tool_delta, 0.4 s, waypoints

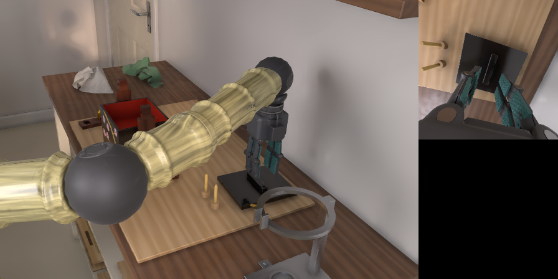R 151 567 891, -1 100 0, 91 0 42, 40. Base. Camera 1517, 2 49 87, 100 -4 0

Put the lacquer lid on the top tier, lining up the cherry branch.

R497500538499499501500
